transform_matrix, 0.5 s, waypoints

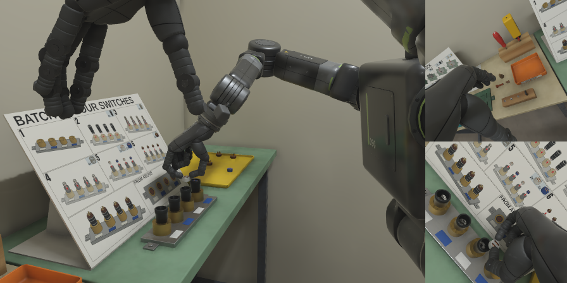R 493 -76 80, 0 -1 -100, 99 12 0, 5, tips 18 32 107, 18 60 108, 7 45 63, -10 43 56, -22 42 51. L 439 371 310, 0 0 -100, -100 0 0, 96, tips 15 12 123, 21 -106 124, 4 -106 125, -13 -107 122, -28 -104 102. Base. Camera 324 672 343, 13 -97 -22, -99 -13 -2
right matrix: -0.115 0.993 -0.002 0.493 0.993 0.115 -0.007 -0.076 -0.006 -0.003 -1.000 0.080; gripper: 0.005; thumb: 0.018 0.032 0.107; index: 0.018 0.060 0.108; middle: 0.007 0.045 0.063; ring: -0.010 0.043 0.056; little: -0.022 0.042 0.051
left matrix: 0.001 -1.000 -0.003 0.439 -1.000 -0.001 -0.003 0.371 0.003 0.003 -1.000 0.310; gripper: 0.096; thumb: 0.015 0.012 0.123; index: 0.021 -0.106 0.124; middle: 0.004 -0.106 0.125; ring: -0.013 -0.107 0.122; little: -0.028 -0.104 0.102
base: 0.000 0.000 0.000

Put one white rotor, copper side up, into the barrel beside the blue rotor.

right matrix: -0.113 0.994 -0.001 0.493 0.994 0.113 -0.004 -0.068 -0.004 -0.001 -1.000 0.073; gripper: 0.000; thumb: 0.018 0.036 0.104; index: 0.019 0.055 0.106
left matrix: 0.001 -1.000 -0.003 0.439 -1.000 -0.001 -0.001 0.370 0.001 0.003 -1.000 0.311
base: 0.000 0.000 0.001
